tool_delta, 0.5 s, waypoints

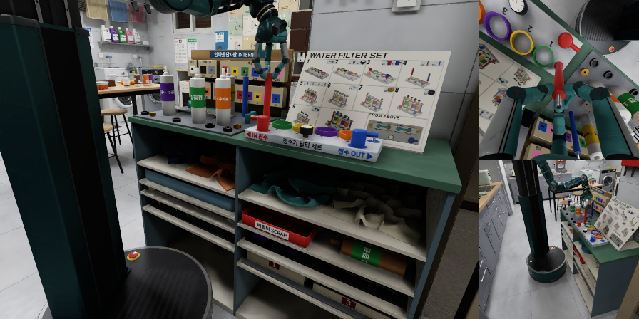R 91 35 858, 0 100 1, -88 -1 48, 16, tips 0 -17 150, 14 8 150, -13 8 150. Base. Camera 983, 1 35 94, 100 -2 0

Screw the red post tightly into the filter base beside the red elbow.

R500499500501500540503t500498501i502500500m498501501 B500500500
